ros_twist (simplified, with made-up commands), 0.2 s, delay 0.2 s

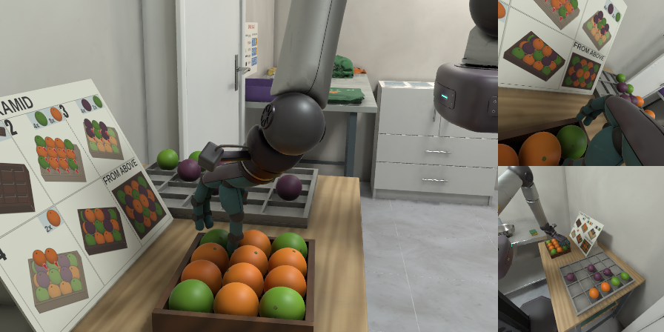R 486 222 899, 11 -10 -99, 74 -65 15, 59, tips 15 10 125, 24 84 126, 6 84 125, -10 41 63, -22 40 57. Base. Camera 306 929 1205, 18 -95 -27, -98 -19 1

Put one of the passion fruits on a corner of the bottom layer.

twist: {linear: {x: -0.049, y: -0.212, z: 0.041}, angular: {x: 0.08, y: 0.06, z: -0.17}}
gripper: {position: 0.065}
thumb: {thumb_x: 0.000, thumb_y: 0.000, thumb_z: 0.000}
index: {index_x: 0.000, index_y: 0.000, index_z: 0.000}
middle: {middle_x: 0.000, middle_y: 0.000, middle_z: 0.000}
ring: {ring_x: 0.000, ring_y: 0.000, ring_z: 0.008}
little: {little_x: 0.006, little_y: -0.002, little_z: 0.007}
cmd_vel: {linear: {x: 0.000, y: 0.000}, angular: {z: 0.00}}
